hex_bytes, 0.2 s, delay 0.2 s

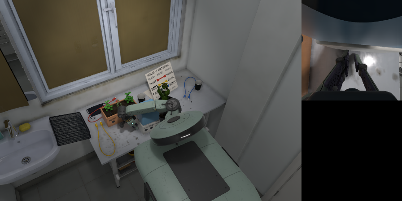R -115 1369 1119, 32 92 22, 54 1 -84, 14. Base. Camera 1404, 0 70 72, 100 0 0

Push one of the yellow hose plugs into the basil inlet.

8207FA80B800800800E288017FF7FC
